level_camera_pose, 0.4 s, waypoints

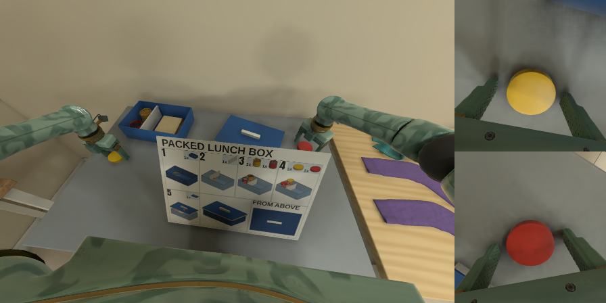R 348 535 409, 1 100 1, 56 0 -83, 88. L -477 536 362, 0 100 0, 98 0 -19, 88. Base. Head 7 54. Camera 551, 0 81 58, 100 0 0
R587634352501600501556500417088 L381634341500600500598500481088 B500500500 E500500

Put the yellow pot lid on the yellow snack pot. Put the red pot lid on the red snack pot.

R587634352501600501556500417051 L381634341500600501598500481050
